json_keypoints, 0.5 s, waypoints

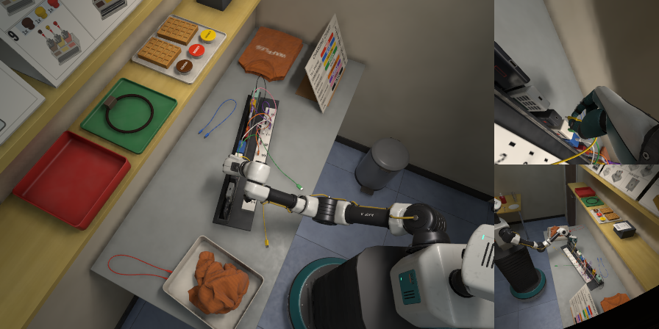R 607 -464 175, -7 -44 -89, 98 -19 1, 0, tips 17 38 124, 17 55 125, 6 45 63, -10 43 56, -22 42 51. Base. Camera 560 107 1352, 0 -45 -89, -100 -3 2
{"arm": {"points": [615.9, -410.5, 282.3, 597.2, -461.8, 175.0, 616.8, -465.7, 175.2], "thumb": [16.6, 38.0, 124.0], "index": [16.7, 55.0, 125.1], "middle": [6.5, 45.3, 62.6], "ring": [-10.1, 43.1, 55.9], "little": [-21.8, 42.0, 50.9]}, "base": [0.0, 0.0, 0.000]}

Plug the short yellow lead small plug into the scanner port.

{"arm": {"points": [622.9, -417.0, 270.7, 602.2, -471.7, 165.4, 621.9, -475.4, 165.4], "thumb": [16.6, 41.0, 123.0], "index": [16.7, 51.0, 124.1], "middle": [6.4, 45.0, 63.1], "ring": [-10.1, 43.1, 56.9], "little": [-21.8, 41.0, 51.9]}}
